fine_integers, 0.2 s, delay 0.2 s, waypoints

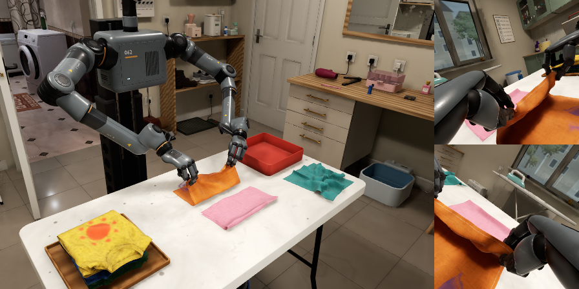R 589 -117 85, 24 18 -95, 95 15 27, 0, tips 18 42 122, 24 57 124, 6 54 123, -14 43 56. L 594 89 86, 18 -61 -77, -75 42 -51, 0, tips 17 -44 121, 24 -57 125, 6 -53 123, -14 -43 56. Base. Camera 1385 -797 735, -63 65 -43, 70 71 4
58857,-11709,8499,19556,23233,4599,0,1758,4151,12198,2442,5711,12397,560,5450,12343,-1355,4264,5613,59427,8929,8634,12694,-25463,10111,0,1707,-4444,12123,2435,-5655,12458,560,-5347,12339,-1355,-4270,5630,0,0,0

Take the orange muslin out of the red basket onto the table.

57285,-11610,7037,19267,22495,5150,0,1941,5615,11603,2357,4982,12143,560,4761,12010,-1337,4220,5619,57722,9036,7213,11095,-26991,10237,0,1873,-5470,11691,2338,-4695,12080,560,-4744,12029,-1344,-4274,5621,-93,0,-12
